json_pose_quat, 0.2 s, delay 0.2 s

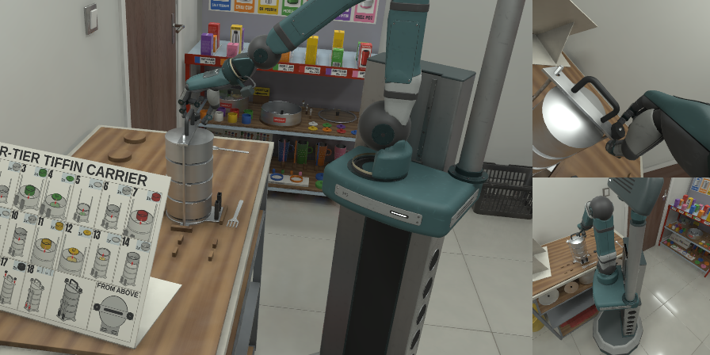R 237 -409 1141, -1 -28 -96, 50 -83 24, 20, tips 14 22 124, 15 70 125, 7 43 71. Base. Camera 1176 459 1620, -74 -51 -45, -59 80 6
{"arm": {"position": [0.237, -0.409, 1.141], "rotation": [0.137, 0.956, 0.257, -0.040], "gripper": 0.020, "thumb": [0.014, 0.022, 0.124], "index": [0.015, 0.070, 0.125], "middle": [0.007, 0.043, 0.071]}, "base": [0.000, 0.000, 0.000]}

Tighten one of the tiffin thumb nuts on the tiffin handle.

{"arm": {"position": [0.238, -0.409, 1.144], "rotation": [0.074, 0.962, 0.261, -0.045], "gripper": 0.019, "thumb": [0.015, 0.023, 0.124], "index": [0.015, 0.071, 0.125], "middle": [0.006, 0.043, 0.074]}}
